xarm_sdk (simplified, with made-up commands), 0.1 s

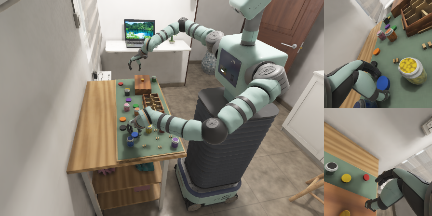R 525 -447 147, 0 0 -100, 91 -42 0, 50, tips 12 8 105, 20 71 105, 5 71 105. L 579 68 27, 0 0 -100, -65 76 0, 42, tips 13 -12 104, 20 -67 106, 5 -66 105. Base. Camera 617 729 695, -20 -77 -60, -98 21 6
right.set_servo_cartesian([525.1, -447.3, 147.0, -179.9, -0.1, 65.3])
right.set_gripper_position(527)
right.move_thumb(12.4, 8.2, 104.7)
right.move_index(19.8, 70.6, 105.3)
right.move_middle(5.1, 71.0, 104.9)
left.set_servo_cartesian([578.7, 68.0, 26.5, 179.9, -0.1, -139.5])
left.set_gripper_position(440)
left.move_thumb(12.9, -12.2, 104.5)
left.move_index(19.8, -67.0, 105.6)
left.move_middle(5.4, -66.0, 105.1)
base.move(0.0, 0.0, 0.0)

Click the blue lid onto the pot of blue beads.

right.set_servo_cartesian([525.0, -447.2, 147.1, -179.9, -0.1, 65.3])
right.set_gripper_position(532)
right.move_thumb(12.5, 8.3, 104.8)
right.move_index(19.8, 70.8, 105.3)
right.move_middle(5.1, 70.2, 104.9)
left.set_servo_cartesian([579.0, 68.0, 22.6, 179.9, 0.0, -139.5])
left.set_gripper_position(354)
left.move_thumb(12.9, -16.2, 104.5)
left.move_index(19.8, -62.0, 105.6)
left.move_middle(5.4, -61.0, 105.1)
base.move(0.0, -0.1, 0.0)
